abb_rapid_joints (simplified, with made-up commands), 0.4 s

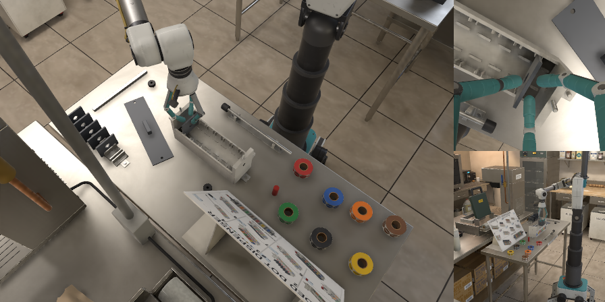R joints 57 64 -77 113 -109 79 -27, 397 -239 112, 1 3 -100, -23 -97 -4, 21, tips 0 -17 199, 15 9 199, -15 9 200. Torso joints 537. Base. Camera 871 145 998, -43 -23 -88, -49 87 1
MoveAbsJ [57.4,63.5,-77.3,113.1,-109.3,78.5,-27.4], v10, fine, tool0;
g_MoveTo 21.4;
Set_thumb [0.0,-17.2,199.4];
Set_index [14.7,8.6,199.2];
Set_middle [-14.7,8.5,199.5];
Set_torso [536.8];
Set_base [0.0,0.0,0.0];

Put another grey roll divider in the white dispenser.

MoveAbsJ [63.8,67.2,-72.2,109.6,-100.9,85.7,-36.1], v300, fine, tool0;
g_MoveTo 21.7;
Set_thumb [0.0,-18.0,199.5];
Set_index [14.6,8.0,199.9];
Set_middle [-15.0,8.8,199.6];
Set_base [0.0,0.2,0.0];
